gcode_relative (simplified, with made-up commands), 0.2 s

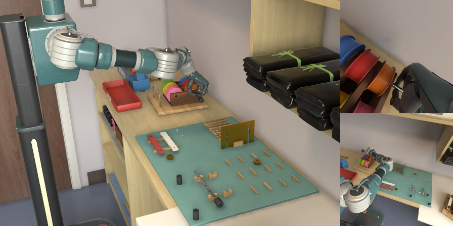R 626 101 56, -16 -1 -99, 98 -7 -16, 0, tips 17 35 106, 19 55 108, 6 45 64, -10 42 57, -21 41 52. Base. Camera -56 -1569 833, 28 86 -43, 94 -33 -4

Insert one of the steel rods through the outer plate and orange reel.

G91 G1 X0.0 Y0.1 Z-0.4 A0.0 B0.0 C0.0 S0.0
M100 (thumb) -0.4 -1.7 1.7
M100 (index) -1.0 1.5 1.0
